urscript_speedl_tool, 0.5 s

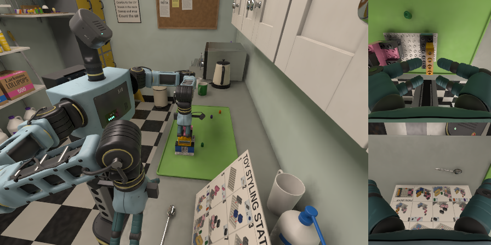R -105 414 223, 0 100 0, 12 0 99, 112, tips 19 -95 113, 19 94 113, -19 94 113, -19 -94 113. L 2 522 674, 0 100 0, -10 0 -100, 22, tips 19 19 109, 19 -19 109, -19 -19 109, -19 19 109. Base. Camera 636, 0 55 83, 100 0 0

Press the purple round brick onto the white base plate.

speedl(in_tool([0.000, 0.000, 0.000, 0.00, 0.00, 0.00]), a=5) # right
rq_move(0) # right
set_thumb([0.000, 0.000, 0.000]) # right
set_index([0.000, 0.000, 0.000]) # right
set_middle([0.000, 0.000, 0.000]) # right
set_ring([0.000, 0.000, 0.000]) # right
speedl(in_tool([0.001, -0.001, -0.009, 0.00, 0.00, 0.00]), a=5) # left
rq_move(205) # left
set_thumb([0.000, 0.000, 0.000]) # left
set_index([0.000, 0.000, 0.000]) # left
set_middle([0.000, 0.000, 0.000]) # left
set_ring([0.000, 0.000, 0.000]) # left
set_base([0.000, 0.000, 0.000])
